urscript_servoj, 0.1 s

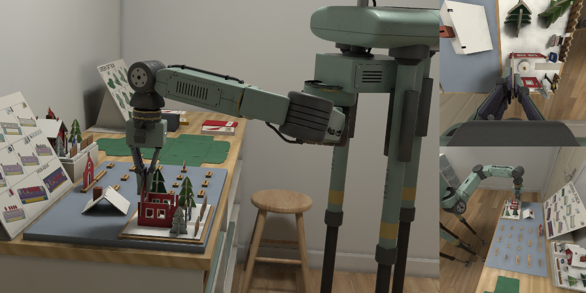R joints -61 101 80 103 -103 -97 68, 708 67 116, 0 -1 -100, -93 37 -1, 3. Torso joints 618. Base. Camera 958 1400 516, -30 -93 -22, -96 29 5
servoj([-1.0656, 1.7601, 1.3946, 1.8033, -1.7985, -1.6892, 1.1864])
rq_move(250)
set_torso([0.618])
set_base([0.000, 0.000, 0.0000])

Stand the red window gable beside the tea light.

servoj([-1.0670, 1.7577, 1.3961, 1.8064, -1.7961, -1.6872, 1.1853])
rq_move(255)
